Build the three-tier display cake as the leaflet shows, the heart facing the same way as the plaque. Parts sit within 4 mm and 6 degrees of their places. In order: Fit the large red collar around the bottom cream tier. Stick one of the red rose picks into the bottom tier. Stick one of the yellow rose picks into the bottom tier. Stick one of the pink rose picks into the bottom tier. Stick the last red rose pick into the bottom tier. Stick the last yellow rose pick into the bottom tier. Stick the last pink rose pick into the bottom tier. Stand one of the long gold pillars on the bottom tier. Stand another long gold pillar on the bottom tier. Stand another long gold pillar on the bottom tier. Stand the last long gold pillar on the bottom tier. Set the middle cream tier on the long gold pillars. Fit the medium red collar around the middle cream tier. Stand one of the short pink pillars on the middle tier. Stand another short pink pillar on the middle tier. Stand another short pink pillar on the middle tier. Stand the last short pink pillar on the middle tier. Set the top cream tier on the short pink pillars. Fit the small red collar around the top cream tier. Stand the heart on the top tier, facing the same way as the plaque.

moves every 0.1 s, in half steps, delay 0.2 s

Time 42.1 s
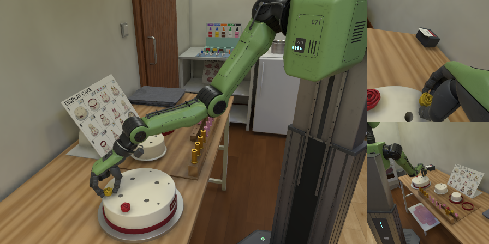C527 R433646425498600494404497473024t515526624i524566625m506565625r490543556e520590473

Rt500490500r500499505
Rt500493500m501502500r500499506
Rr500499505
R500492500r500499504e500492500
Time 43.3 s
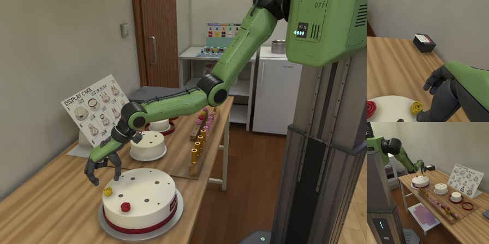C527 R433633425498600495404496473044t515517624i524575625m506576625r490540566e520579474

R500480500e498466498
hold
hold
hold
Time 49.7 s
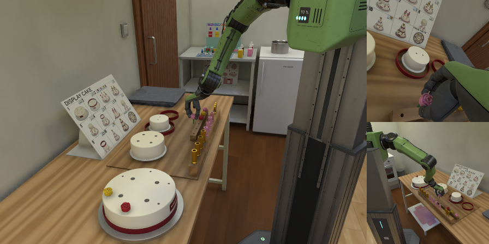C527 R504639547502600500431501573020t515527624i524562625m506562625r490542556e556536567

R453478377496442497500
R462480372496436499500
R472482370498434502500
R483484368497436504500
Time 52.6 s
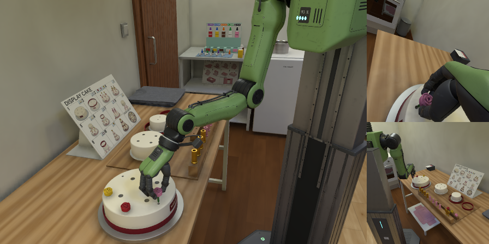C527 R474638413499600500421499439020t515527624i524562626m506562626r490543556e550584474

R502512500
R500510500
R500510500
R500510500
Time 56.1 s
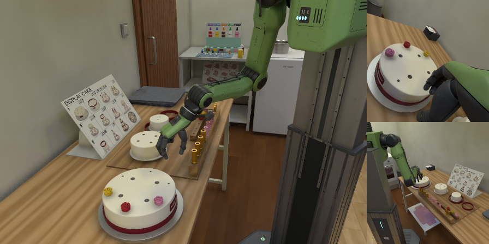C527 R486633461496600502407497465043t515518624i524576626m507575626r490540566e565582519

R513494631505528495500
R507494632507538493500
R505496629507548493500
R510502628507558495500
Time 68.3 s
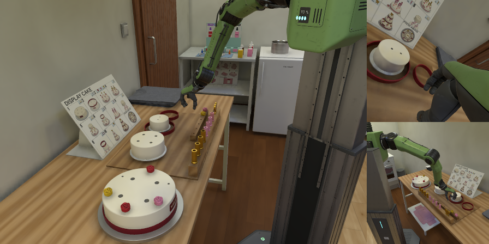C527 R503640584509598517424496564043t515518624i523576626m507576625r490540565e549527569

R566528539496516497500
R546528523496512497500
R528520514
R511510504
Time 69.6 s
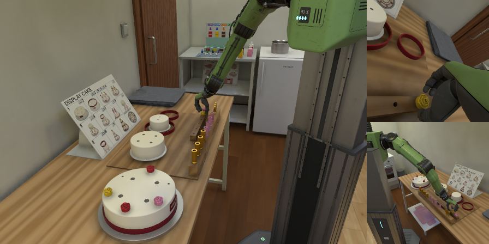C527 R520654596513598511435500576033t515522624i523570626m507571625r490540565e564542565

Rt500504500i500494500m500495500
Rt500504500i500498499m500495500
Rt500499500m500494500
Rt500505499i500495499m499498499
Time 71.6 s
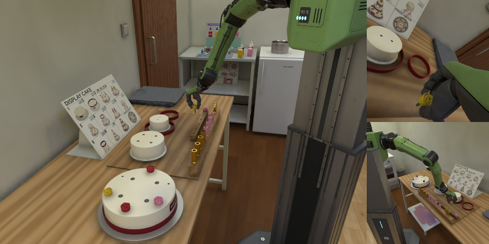C527 R506641585510598515425498566020t515527624i524562626m506563625r490542556e553529569

R471484378498474498500
R459486378498474500500
R450488380498472502500
R445488383498472502500
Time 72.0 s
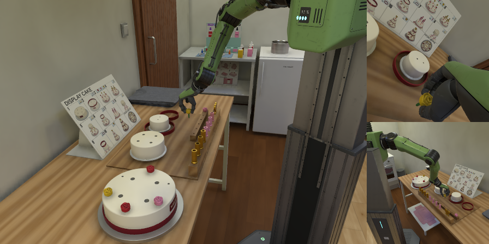C527 R498637559509598517414500550020t515527624i524562626m506563625r490543556e548529568

R445488385498472502500
R445488385500472502500
R443488385500474502500
R439488384500476502500
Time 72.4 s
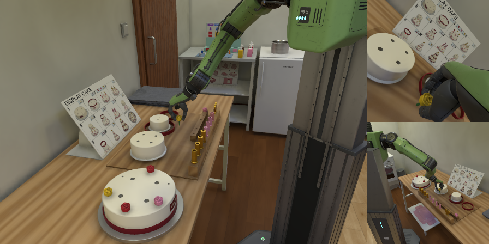C527 R487635535505598517405499532020t515527624i524562626m506563625r490543556e550541563

R436488388500476500500
R436488390500476500500
R436488390500476500500
R436486390500474500500
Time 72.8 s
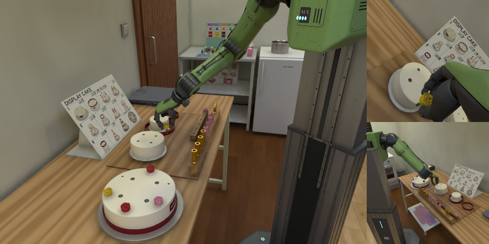C527 R474632510502598518401499514020t515527624i524562626m506563625r490543556e550560549

R436488388500472500500
R436488388500472500500
R436488388500470500500
R438488388500470500500t503515496i498489497m500495499
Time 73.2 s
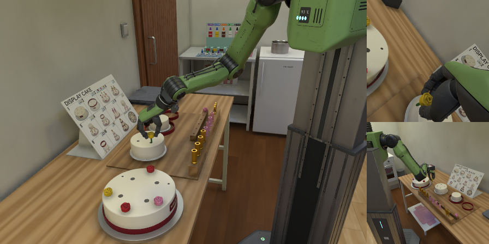C527 R460630486499598517400500495020t515527624i524562626m506563625r490543556e544574528

R440490388500470500500t503516496
R444496391500472502500
R455512406500474502500i497489496m500494498
R466528424500478502500
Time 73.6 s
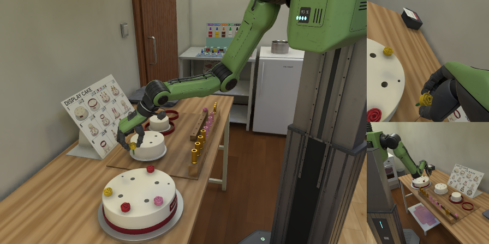C527 R446628462496598517404501473020t515528624i525562626m506563625r490543556e534579505

R483540454500486500500
R494542480500492500500
R499526496500496502500
R500508500
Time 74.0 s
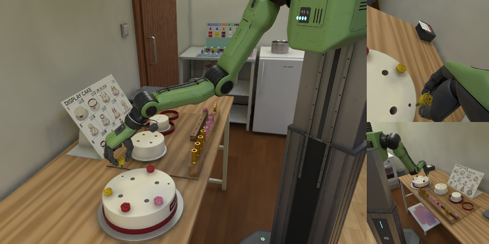C527 R440634449494598516408501460020t515527624i523562626m507563625r490543556e527577489

hold
R502500500t503512497i499491497m500497499
hold
R500504500498504500500
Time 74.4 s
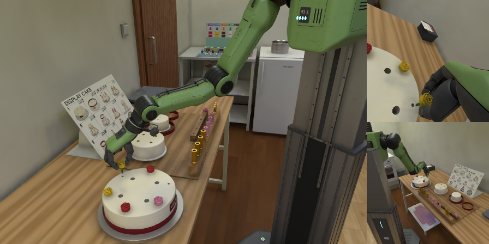C527 R440636448493598516409500459020t515527624i523562626m507563625r490543556e527577488

R500510500496506499500t502512497
R500512500494506499500
R500510498494506499500
R500510498494506499500
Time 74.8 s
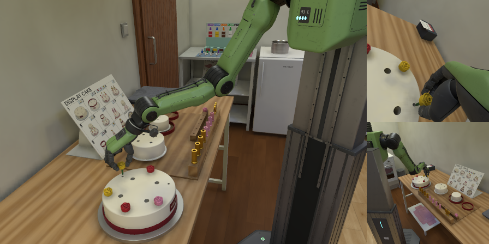C527 R440638448494599514408500461020t516527624i524562626m507563625r490543556e527577488

R500510500
R500510500
R500512500
R502512500
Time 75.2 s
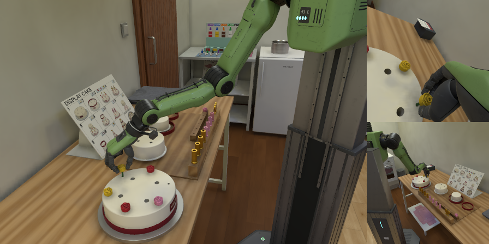C527 R440640448495599511406499465020t516527624i524562626m507563625r490543556e527577488

R500510500
R502512500500498500500
R500512500
R500512500
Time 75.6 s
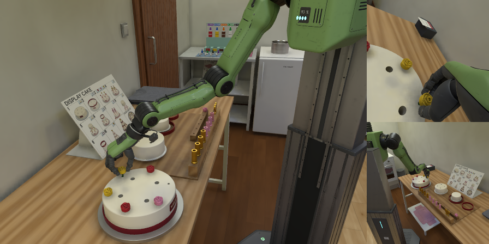C527 R440643448495599511407499464020t516527624i524562626m507563625r490543556e527577487

R500510500
R502510500
R502510500
R500506498
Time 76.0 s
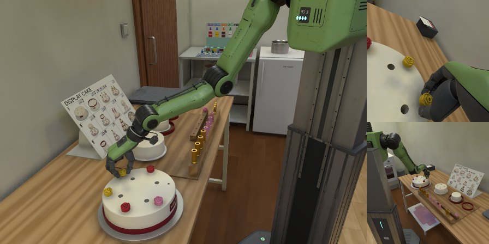C527 R440645448495599511407499464020t516527624i524562626m507563625r490543556e527577486

R500504498500498500500
Rt502514496m500496498
R502502500500500500500t502515496i498490497
Rt502517495m500495498
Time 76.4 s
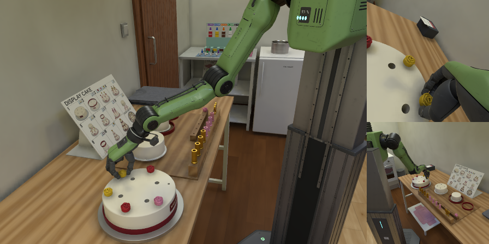C527 R440646448494599511407498463020t515527624i524562626m507563625r490543556e526576486

hold
Rt502513497i498492498m500496499
R500502502t501504499i499497499m500499499
Rt500499500i500501500m500501500
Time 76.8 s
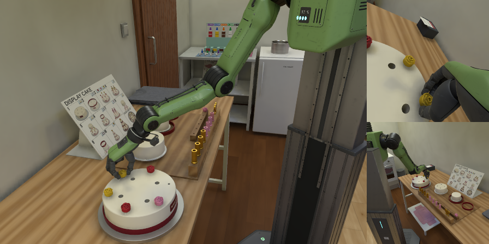C527 R440646448494599511407498463020t515527624i524562626m507563625r490543556e527577486

R500500502t500498500i500502500m500502500
R500498502t500497500i500504500m500503500
Rt500496500i500504500m500504500
R498492500t500491500i500513499m500511500r500498504
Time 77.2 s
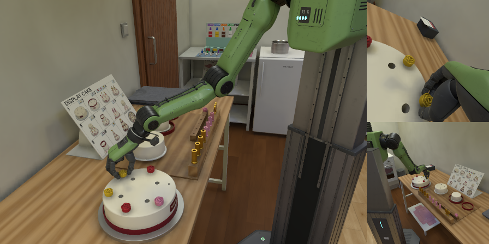C527 R440646448494599511407498463024t515525624i524564626m507565625r490543556e527577486

R500470500500502500500t500494500i500510500r500499505
R503446507500506500500r500499505
R513436537500514500500r500499506
R529440571500524500500r500499505
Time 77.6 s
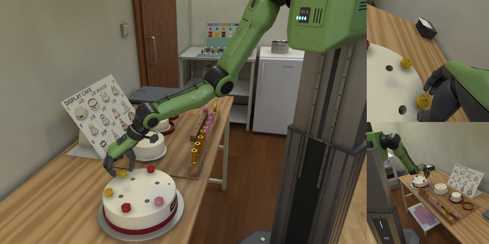C527 R440642448494599511407499464042t515518624i524575625m507575625r490542560e527577487

R546466599498530500500r500499504
R557490615498532500500
R562502620498534498500
R564504621498534500500
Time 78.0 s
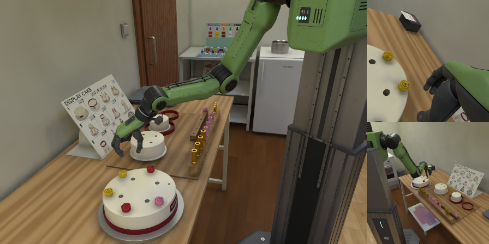C527 R447632464496599511402498481044t515517624i524576626m507576625r490540565e533579502

R565506617498534500500
R566508619498534500500
R569506617498530502500
R569506617498528502500
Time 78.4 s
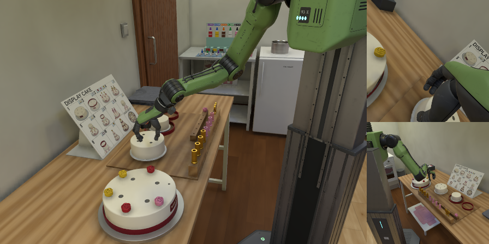C527 R461633490499600510400498507044t515517624i524576626m507576625r490540566e543575526

R569506617498526502500
R565506617498524502500
R562506618496524499500
R560506622496526499500
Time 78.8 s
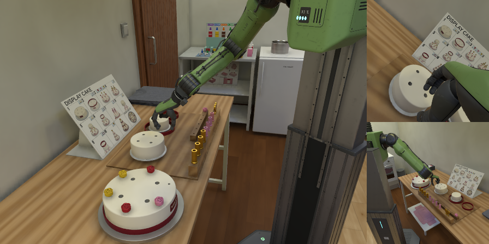C527 R476634515499600508404497526044t515517624i524576626m507576625r490540566e550560550

R555508625496530497500
R549508626496534497500
R540508628498534500500
R530508630498532502500
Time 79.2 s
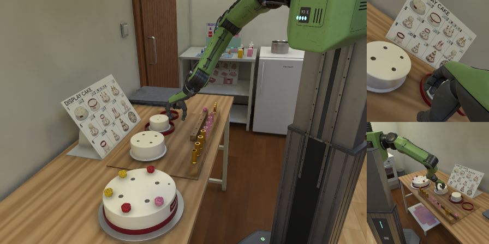C527 R488635541501600505411499545044t515517624i524576626m507576625r490540566e547537564

R513508633499528504500
R496506634501524506500
R498506634501522506500
R511506633501520504500
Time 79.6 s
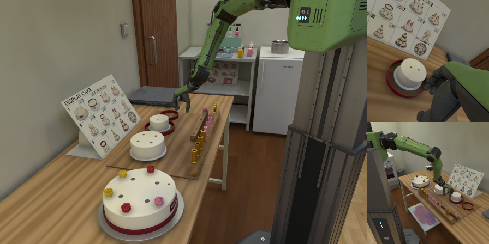C527 R492637569501600503423499563044t515517624i524576626m507576625r490540566e543525568

R530504626502520502500
R550504618500522502500
R577514597498524500500
R596526570496526499500
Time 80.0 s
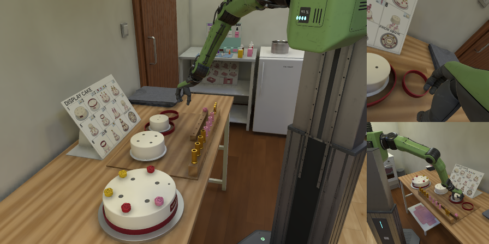C527 R495638597498600503433497574044t515517624i524576626m507576625r490540566e546526568

R600532540496524497500
R593532516496520497500
R569532501498516498500
R544530494500512500500
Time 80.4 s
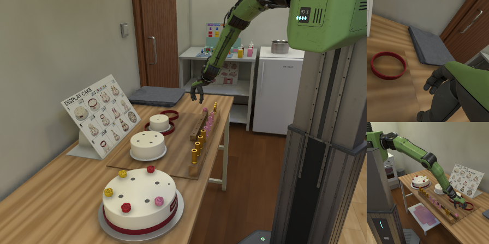C527 R515643610499600500447500585044t515517624i524576626m507576625r490540566e557531569

R522518494
R507506497
hold
hold
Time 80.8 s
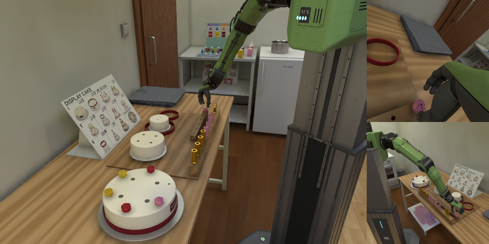C527 R523648610500600499454501589044t515517624i524576626m507576625r490540566e563536567

R502516498502500500500t500504500i500495500m500496500
R503534496t500505500i500494500m500495500
R503540494i500494500m500495500
R500532498t500504500i500494500m500495500
R500518500t500504500i500494500m500495500
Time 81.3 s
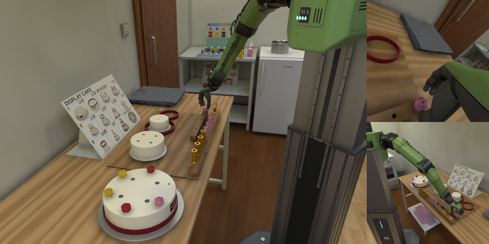C527 R524652610500600500454500589037t515520624i524572626m507573625r490540566e565541565

Rt500504500i500494500m500495500
Rt500504500i500494500m500495500
Rt500504500i500494500m500495500
Rt500499500i500499499m500495500
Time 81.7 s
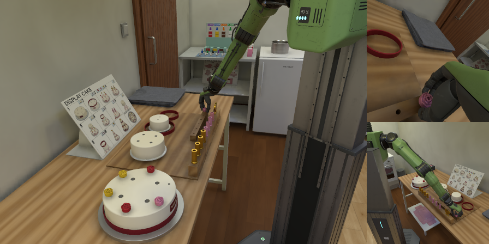C527 R524656610500600500454500589026t515525624i524565626m507567625r490540566e565547562

Rt500499500m500495500
Rt501505499i499494499m499499499
R500500498t501512497i499491498m499497498r500500498
Rt501514497i499491498m499496497r500500497
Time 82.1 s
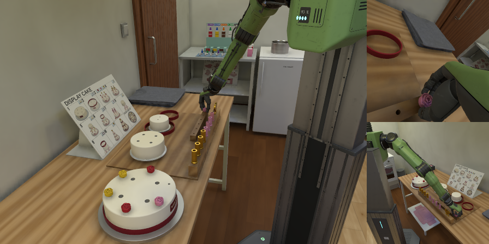C527 R524656610500600500454500589023t515524625i524563625m507562626r490540566e565547562

R500500498t501512498m500495498
Rr500500497
Rr500500497
hold
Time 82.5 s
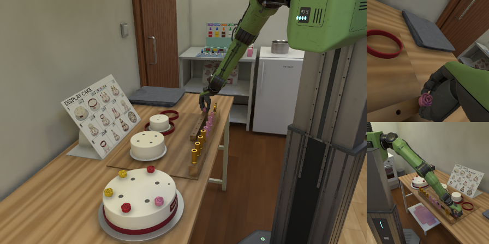C527 R524656610500600500454500589020t514527624i525562626m506562625r490540563e565547562

R500494500r500501497
R498468500
R490442498
R460438484502494500500t502512497i498492498r500501498
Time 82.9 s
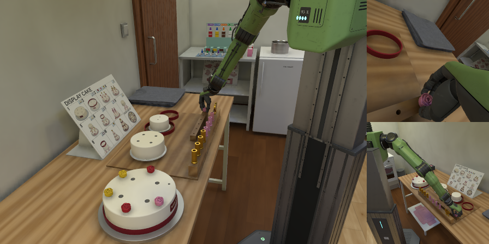C527 R524656610500600500454500589020t514527625i525562626m506562625r490540560e565546562

R427448465504486503500i498491498r500501498
R409460444506484503500m500496499
R409470421507484503500i498491497r500501499
R435480396506486503500r500501499
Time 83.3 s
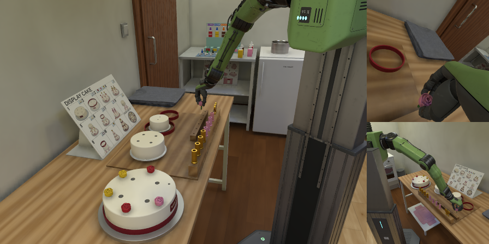C527 R515644606499600502449498586020t514526625i524562626m506562625r490542557e559532569

R467486379502488500500
R497488371498492500500t502514496
R517490371496494497500t502515496i498490497m500495498
R531488374495494495500t502517495i498489496
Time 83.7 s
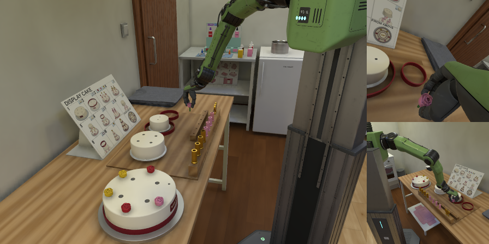C527 R501640586497600505441494580020t514526625i524561626m506562625r490543556e550528569

R534486376495494495500
R512486376495486495500
R484486375495478495500
R461486376495468495500
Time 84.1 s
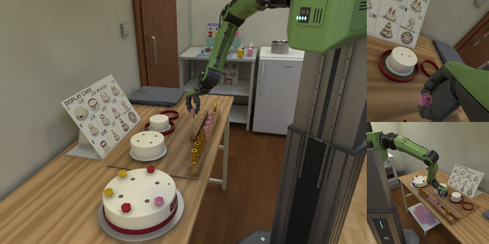C527 R506637559500600503437498578020t514527624i524561626m507562625r490543556e552529569

R450484378495460495500
R450482378494450497500
R457480377496442497500
R465480375498434500500
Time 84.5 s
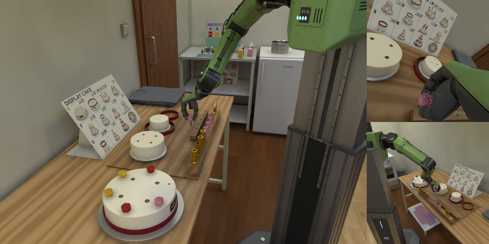C527 R500634532503600500422502562020t514527624i524561626m507562625r490543556e555541564

R474482371498432502500
R485488371497438504500
R489492367499444506500
R487496367499452506500
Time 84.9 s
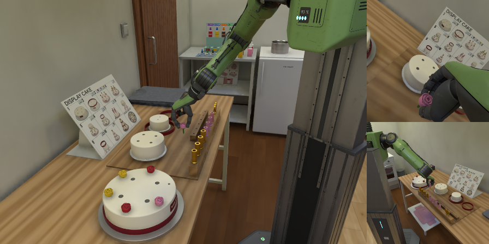C527 R492630505504600500402504521020t514527624i524561626m507562625r490543556e557554556

R485500369499460504500
R481498370500466502500
R477494369500470502500t503516496
R472494370500470502500
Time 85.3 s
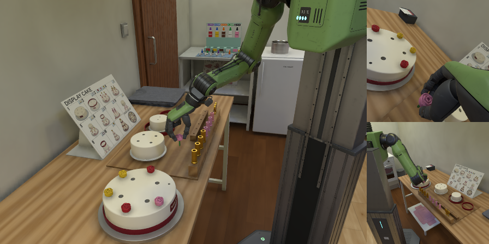C527 R489629477501600500401501486020t514527624i524561626m507562625r490543556e563574535

R473498377500470500500
R478512392500474500500
R484528413500478500500
R492542447500484500500
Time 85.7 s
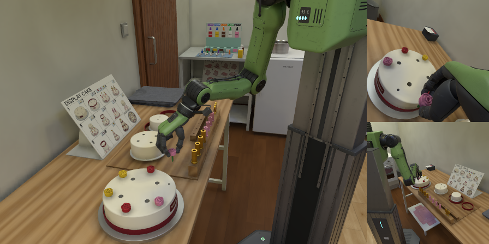C527 R483628450500600500407500464020t514527624i524561626m507562625r490543556e561585508

R499544475
R503528494
hold
R500500500500500502500
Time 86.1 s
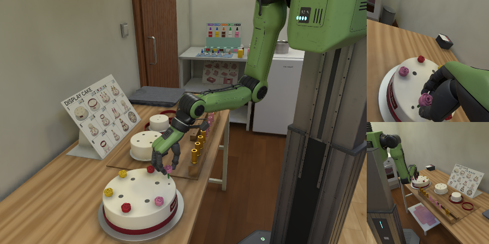C527 R481635437500600501412501453020t514527624i524561626m507562625r490543556e559587495

Rt503516496i497488496
hold
R502502500500500500500
R502504500498500502500
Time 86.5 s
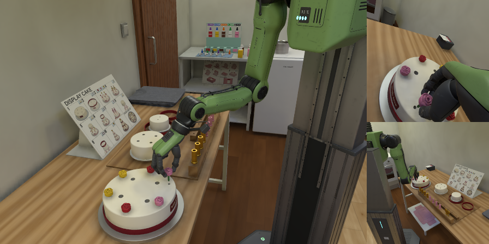C527 R481636437500600500412500453020t515527624i524561626m507562625r490543556e560587495

R502508498
R502510498495502503500
R502512498
R502512500498500502500
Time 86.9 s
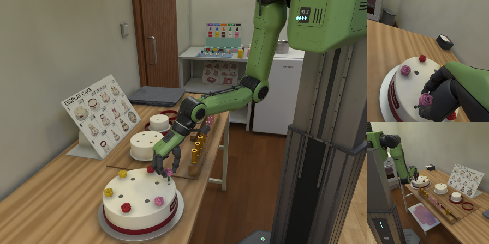C527 R481637437499600499412499453020t515527624i524561626m507562625r490543556e560587495

R500512500498500502500m500496499
R500510500
R500510500
R500510500
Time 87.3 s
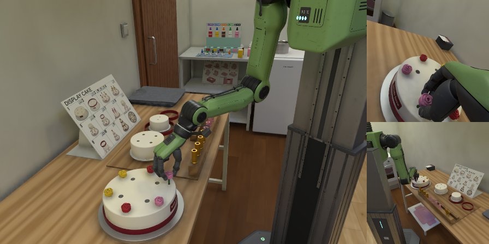C527 R481640437497600496411496454020t515527624i524561626m507562625r490543556e561587496

R500512500
R500510500
R500510500
R500512500
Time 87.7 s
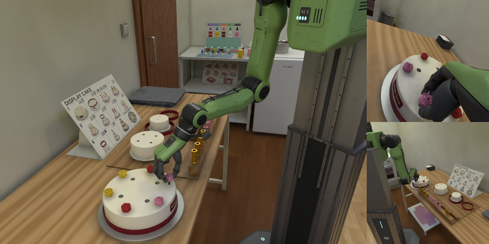C527 R481642437497600496411496454020t515527624i524561626m507562625r490543556e561587495

R500512500
R500510498
R500510498
hold
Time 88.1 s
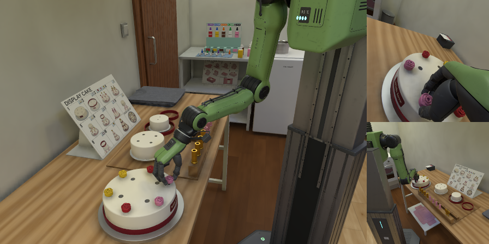C527 R481645437497600496411496454020t515527624i524561626m507562625r490543556e561587495

hold
hold
Rt501512497i499490497m500497499
R500500500t500504499i500497499m500499500
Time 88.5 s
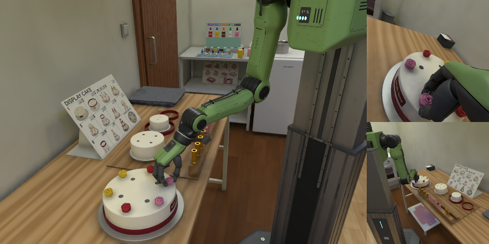C527 R481646437497600496412496454020t515527624i524561626m507562625r490543556e561587495

R502498500t500499500i500501500m500501500
Rt500498500i499502500m500502500
R500496500t500497500i499503500m500503500
R500492500t500496500i499504500m500504500
